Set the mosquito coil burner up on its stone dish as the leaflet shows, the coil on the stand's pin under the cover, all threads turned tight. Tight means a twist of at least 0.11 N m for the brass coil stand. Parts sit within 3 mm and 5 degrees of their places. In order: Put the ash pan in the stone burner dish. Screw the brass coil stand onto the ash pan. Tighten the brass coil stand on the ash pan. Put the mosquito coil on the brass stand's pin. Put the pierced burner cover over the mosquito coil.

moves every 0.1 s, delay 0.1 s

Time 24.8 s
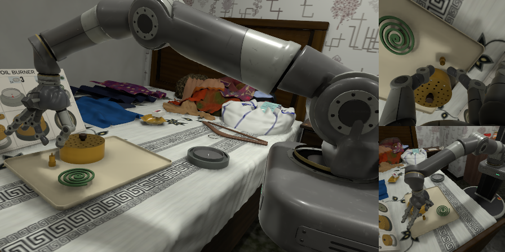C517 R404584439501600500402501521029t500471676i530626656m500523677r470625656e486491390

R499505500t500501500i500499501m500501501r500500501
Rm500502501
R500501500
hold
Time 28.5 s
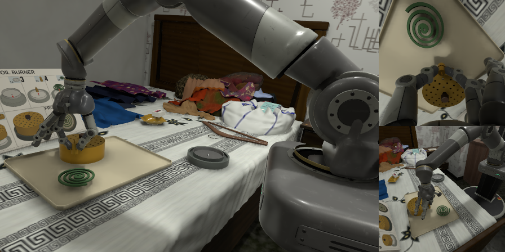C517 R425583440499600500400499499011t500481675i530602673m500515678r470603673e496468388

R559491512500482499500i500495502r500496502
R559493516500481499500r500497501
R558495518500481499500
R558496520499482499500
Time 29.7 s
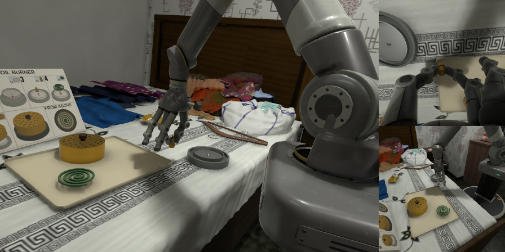C517 R501579464499600500434499425011t500481675i530595676m500515678r470595676e539441403

R549506535500484499500
R548507536500485500500
R544510533501487500500
R537513528501488500500
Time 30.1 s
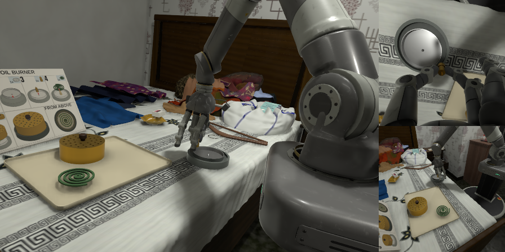C517 R524581478500600499455499411011t500481675i530595676m500515678r470595676e550444412

R523514518500492500500
R510513508
R502510502
R501507500501500500500
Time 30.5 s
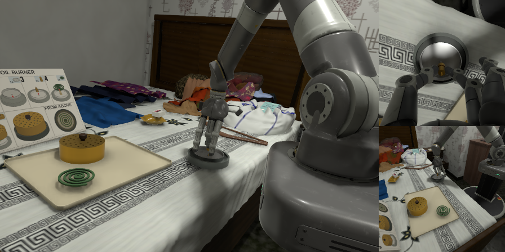C517 R535587486499600499466499406011t500481675i530595676m500515678r470595676e556449420

R500504500
hold
R499500500
hold
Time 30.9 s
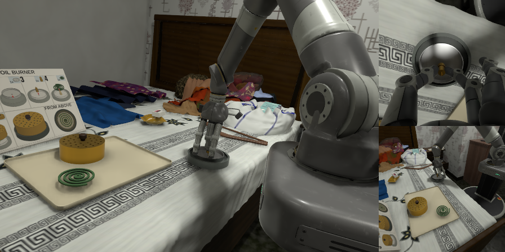C517 R535590487499600500466500406011t500481675i530595676m500515678r470595676e556450420

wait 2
R500500499
R500501499
R500502499
R500503499
R500504499
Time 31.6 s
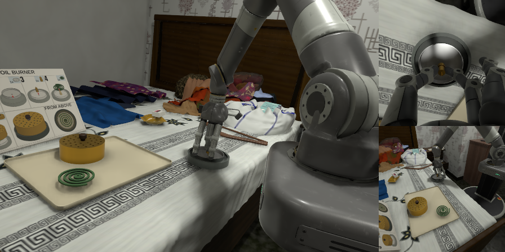C517 R535590486499600500466500406011t500481675i530595676m500515678r470595676e555450421

R500504500
R500504500
R500503500
hold
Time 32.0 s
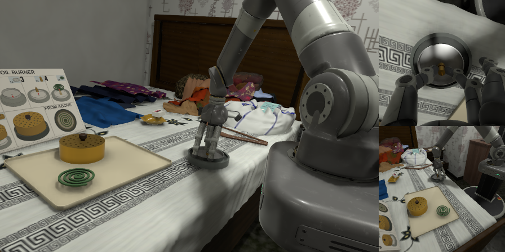C517 R535592486499600500466500406011t500481675i530595676m500515678r470595676e555451421

hold
R500501499500512500500
R500501499500525500500
R500501499499539500500
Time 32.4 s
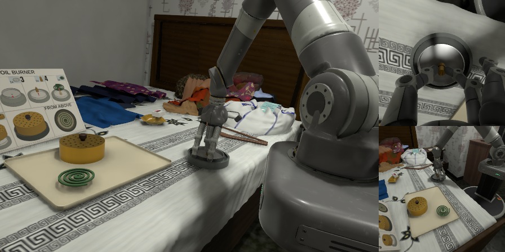C517 R535592486499600500459500409011t500481675i530595676m500515678r470595676e554451421

R499501499499550500500e478502494
R499501500500555499500
R499501500500556499500
R500501500500556500500
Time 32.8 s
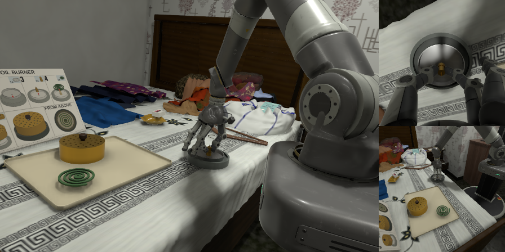C517 R535592486499600500410499457011t500481675i530595676m500515678r470595676e546451419

R500501500499555500500
R500501500499555500500
R500501500500555499500
R500501500500555499500
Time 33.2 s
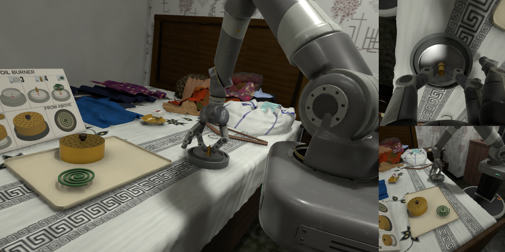C517 R535592487499600499409499540011t500481675i530595676m500515678r470595676e537453417

R500501500500556500500e474510492
R500501500499556500500
R500501500499555500500
R501501500500555499500
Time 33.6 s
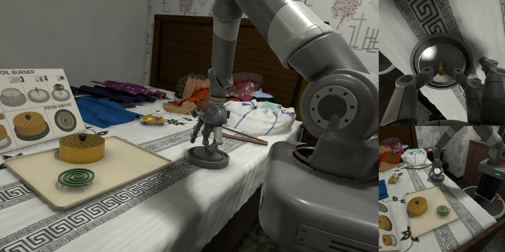C517 R535592487499600500471500596011t500481675i530595676m500515678r470595676e526457414

R501501499500555499500
R501501499500555500500
R501501499499555500500e475519492
R501501499499555500500
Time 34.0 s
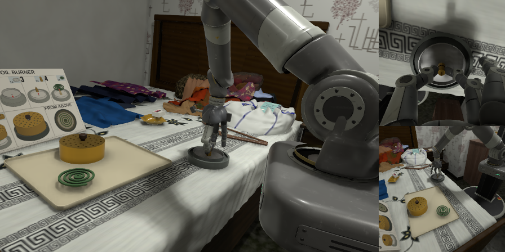C517 R535592487499600500553500585011t500481675i530595676m500515678r470595676e516463411

R501501499500555500500
R501501499500555500500
R500501499499555499500
R500501499499555499500
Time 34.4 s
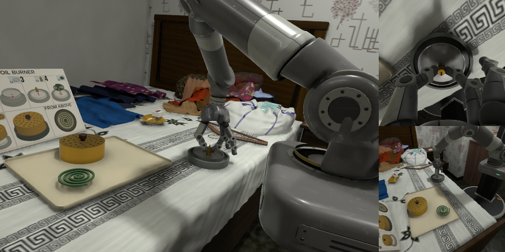C517 R535592487499600500599501515011t500481675i530595676m500515678r470595676e506472408

R500501499499555500500e480527492
R500501499500555500500
R500501499500555500500
R500501499500556500500
